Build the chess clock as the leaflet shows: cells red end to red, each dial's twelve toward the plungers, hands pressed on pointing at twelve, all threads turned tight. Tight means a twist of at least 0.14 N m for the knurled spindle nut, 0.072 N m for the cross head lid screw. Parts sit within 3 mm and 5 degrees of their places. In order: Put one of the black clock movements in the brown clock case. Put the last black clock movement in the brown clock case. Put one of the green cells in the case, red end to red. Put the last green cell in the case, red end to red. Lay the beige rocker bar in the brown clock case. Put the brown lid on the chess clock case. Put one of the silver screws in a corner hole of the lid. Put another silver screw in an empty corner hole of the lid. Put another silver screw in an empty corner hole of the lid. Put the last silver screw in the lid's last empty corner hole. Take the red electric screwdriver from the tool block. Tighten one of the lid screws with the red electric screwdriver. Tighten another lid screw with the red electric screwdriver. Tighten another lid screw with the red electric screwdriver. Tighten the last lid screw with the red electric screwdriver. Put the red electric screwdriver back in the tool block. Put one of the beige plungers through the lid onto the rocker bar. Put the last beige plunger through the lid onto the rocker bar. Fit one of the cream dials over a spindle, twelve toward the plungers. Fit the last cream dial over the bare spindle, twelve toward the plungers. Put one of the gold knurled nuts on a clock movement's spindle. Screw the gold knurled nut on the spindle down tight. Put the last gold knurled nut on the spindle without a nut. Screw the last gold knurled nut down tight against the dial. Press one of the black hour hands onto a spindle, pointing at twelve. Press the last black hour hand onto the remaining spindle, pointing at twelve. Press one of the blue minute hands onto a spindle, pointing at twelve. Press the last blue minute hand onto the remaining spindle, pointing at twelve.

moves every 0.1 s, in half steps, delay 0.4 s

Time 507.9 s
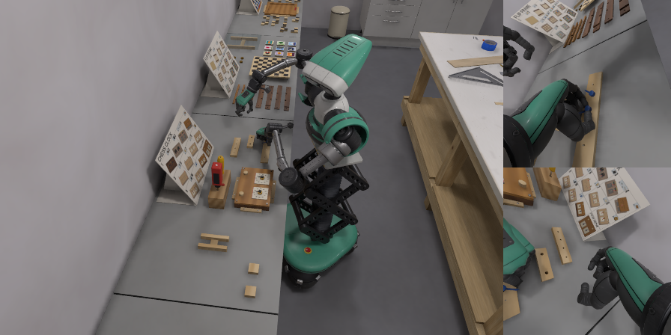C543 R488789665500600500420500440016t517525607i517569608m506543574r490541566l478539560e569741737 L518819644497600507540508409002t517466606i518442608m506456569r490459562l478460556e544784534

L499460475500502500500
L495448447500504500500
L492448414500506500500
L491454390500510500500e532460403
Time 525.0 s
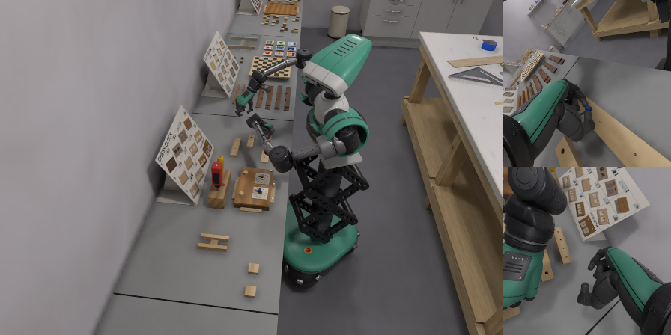C543 R488789665500600500420500440016t517525607i517569608m506543574r490541566l478539560e569741737 L520819653505600507445508417002t518467606i518442608m506456569r490459562l479460556e532770553

L497458476500498500500
L495446449500496500500
L493446415500490500500e503476414
L489452390500482500500e516478389
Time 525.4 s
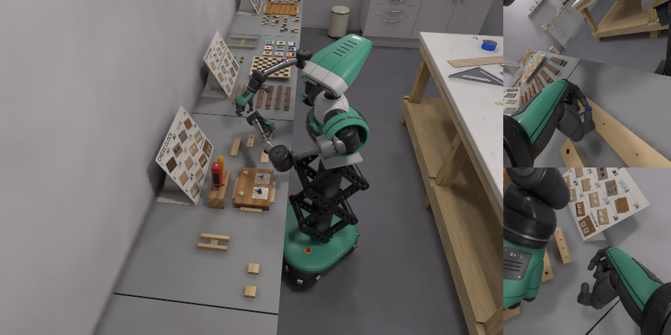C543 R488789665500600500420500440016t517525607i517569608m506543574r490541566l478539560e569741737 L520815653504600507445508417002t518467606i518442608m506456569r490459562l479460556e531768553

L489464375499478498500e534484379
L489472371499476498500e549488381
L488482369499474498500e560488384
L488488369499472498500
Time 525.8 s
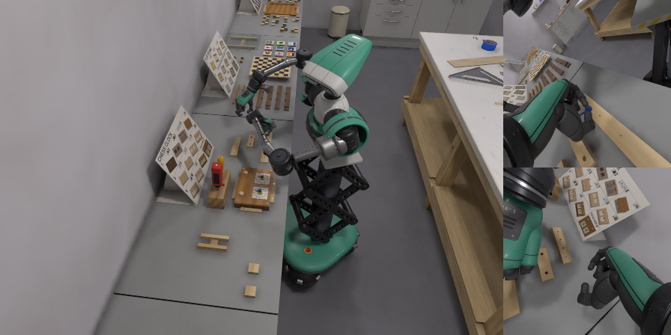C543 R488790665500600500420500440016t517525607i517569608m506543574r490541566l478539560e569741737 L519805637503600507451508413002t518466606i518442608m506456569r490459562l479460556e532764536

L488496369499472498500
L487502367499474498500
L487508367497476499500
L489512371497480499500e586482433
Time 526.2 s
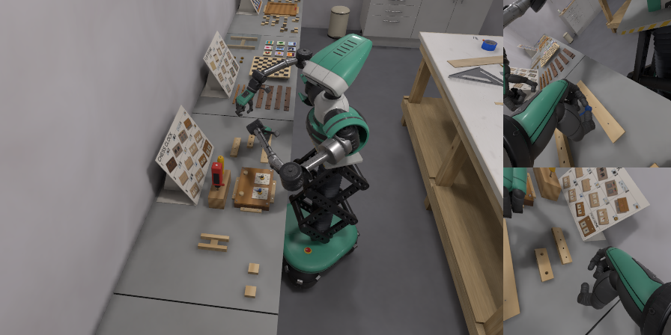C543 R488790665500600500420500440016t517525607i517569608m506543574r490541566l478539560e569741737 L516800611502600508468508406002t518466606i518442608m506456569r490459562l479460556e544762512

L488518381499484498500e575482450
L488522397499490498500e561488465
L492524425e540496480
L494522452e523496488
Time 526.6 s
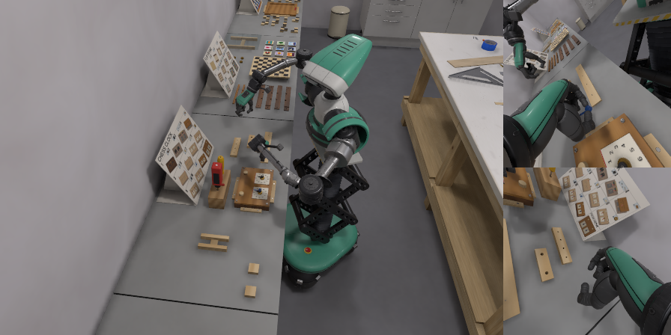C543 R488789665500600500420500440016t517525607i517569608m506543574r490541566l478539560e569741737 L513801583501600508485508401002t518466606i518442608m506456569r490459562l479460556e562760495

L497514476500500500500e510500496
hold
hold
L501500502
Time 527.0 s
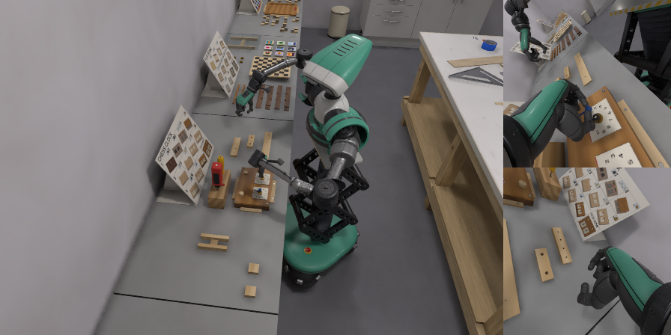C543 R488789665500600500420500440016t517525607i517569608m506543574r490541566l478539560e569741737 L511806567501600508489508401002t518467606i518442608m506456569r490459562l479460556e572758490

hold
hold
hold
hold
hold
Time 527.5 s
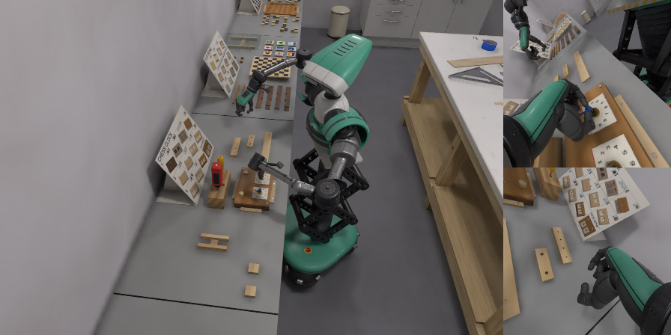C543 R488789665500600500420500440016t517525607i517569608m506543574r490541566l478539560e569741737 L511807566501600508489508401002t518467606i518442608m506456569r490459562l479460556e572758490

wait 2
L498506501499500498500
L497512502498500497500
L497514502
L499510498
L502506499
Lt499498500i500503499
hold
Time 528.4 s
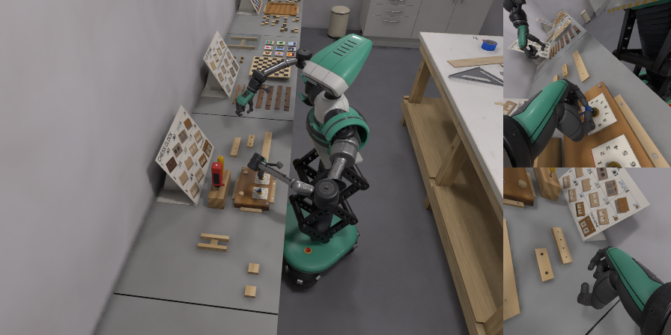C543 R488789665500600500420500440016t517525607i517569608m506543574r490541566l478539560e569741737 L510808566502600507489507401002t518466606i518442608m506456569r490459562l479460556e571759491

hold
L500500500
hold
hold
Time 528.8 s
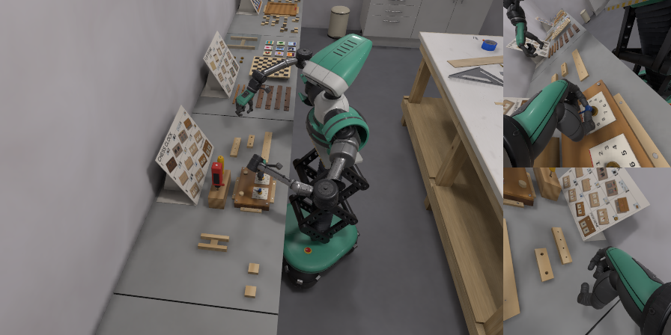C543 R488789665500600500420500440016t517525607i517569608m506543574r490541566l478539560e569741737 L510809566502600507489507401002t517466606i518443608m506456569r490459562l479460556e571759491

L500500500500502500500t500499499i500501499
L500498500t500501500i500501500
L503496501501500502500i500499500
L504494500502498503500t500502500i500498500
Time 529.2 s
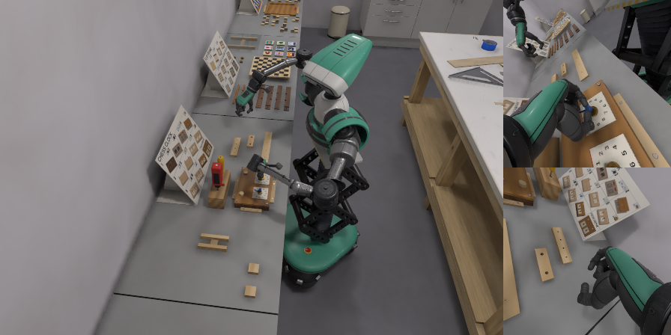C543 R488789665500600500420500440016t517525607i517569608m506543574r490541566l478539560e569741737 L510809566502600507489507401002t516466606i518443608m506456569r490459562l479460556e571759491

L503494498t500503500i500497499
L502496499t501499500i500501499m500501506r500501504l500501504
Lt501497499i500504499m500501504r500501503l500500503
L500500500501502502500m500500501r500500501l500500501
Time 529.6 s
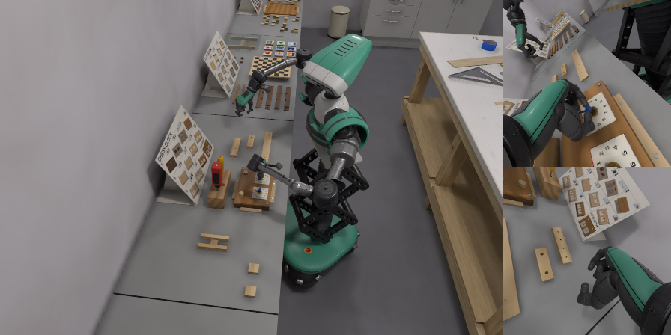C543 R488789665500600500420500440016t517525607i517569608m506543574r490541566l478539560e569741737 L511809566501600507489507401004t516468606i518442608m506456569r490459562l479460556e572759490

Lt500498500i500500501m500499502r500500502l500500501
L500500500500500500500i500501499m500500501r500500501
Lm500500499r500500499l500500499
Lt501498499i501503499m500500497r500500497
